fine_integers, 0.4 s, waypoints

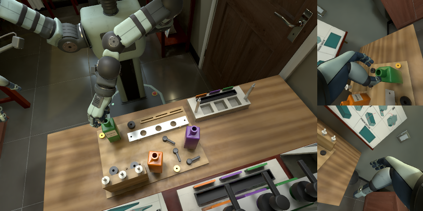R 475 -330 1138, 1 1 -100, 96 -29 0, 81, tips 13 -10 103, 18 89 104, 3 90 105, -11 90 102. L 488 -129 968, -1 1 -100, -67 75 1, 42, tips 12 -12 104, 20 -67 106, 6 -67 105, -8 -34 55. Base. Camera 852 -3 1536, -52 12 -84, 28 96 -3
47530,-33047,113770,-25200,-18734,-140,8060,1253,-1034,10329,1774,8898,10428,332,8962,10528,-1054,8989,10218,48805,-12921,96764,11202,-29327,-136,4161,1231,-1243,10446,2004,-6665,10580,557,-6662,10537,-811,-3356,5507,0,0,0

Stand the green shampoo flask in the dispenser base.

47536,-33076,113758,-25184,-18766,-148,8060,1251,-1032,10330,1776,8897,10428,329,8961,10529,-1056,8988,10219,48876,-12747,96770,11217,-29322,-131,4170,1240,-1279,10442,2002,-6595,10581,554,-6633,10539,-814,-3376,5495,7,0,-2
